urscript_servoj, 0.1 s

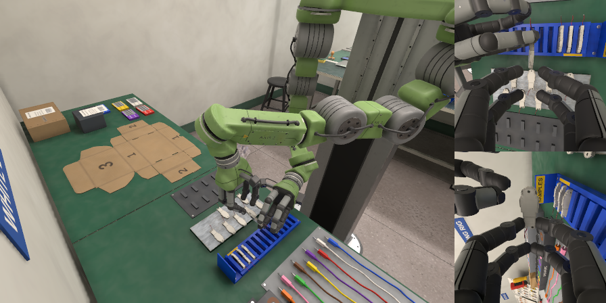R joints -41 -15 9 106 119 39 44, 534 48 97, 95 25 -20, -21 0 -98, 10, tips 19 -13 146, 18 13 146, -18 6 143, -18 -6 143. L joints -29 41 42 16 108 156 -41, 549 -32 126, -20 21 -96, 98 1 -21, 18, tips 18 17 146, 18 -17 147, -18 -16 146, -18 17 146. Torso joints 656. Base. Camera 897 277 636, -55 -60 -59, -75 66 2
servoj([-0.7135, -0.2597, 0.1570, 1.8551, 2.0738, 0.6892, 0.7698]) # right
rq_move(236) # right
set_thumb([0.019, -0.013, 0.146]) # right
set_index([0.018, 0.013, 0.146]) # right
set_middle([-0.018, 0.006, 0.143]) # right
set_ring([-0.018, -0.006, 0.143]) # right
servoj([-0.4978, 0.7194, 0.7376, 0.2831, 1.8816, 2.7191, -0.7137]) # left
rq_move(219) # left
set_thumb([0.018, 0.017, 0.146]) # left
set_index([0.018, -0.017, 0.147]) # left
set_middle([-0.018, -0.016, 0.146]) # left
set_ring([-0.018, 0.017, 0.146]) # left
set_torso([0.656])
set_base([0.000, 0.000, 0.0000])

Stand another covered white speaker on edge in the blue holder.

servoj([-0.7118, -0.2586, 0.1570, 1.8533, 2.0769, 0.6880, 0.7674]) # right
rq_move(255) # right
set_thumb([0.019, -0.001, 0.141]) # right
set_index([0.018, -0.004, 0.139]) # right
set_middle([-0.018, -0.001, 0.139]) # right
set_ring([-0.018, 0.002, 0.139]) # right
servoj([-0.4967, 0.7164, 0.7271, 0.2989, 1.8894, 2.7101, -0.7084]) # left
rq_move(218) # left
set_thumb([0.018, 0.018, 0.147]) # left
set_ring([-0.018, 0.016, 0.146]) # left
set_base([0.000, 0.000, -0.0002])
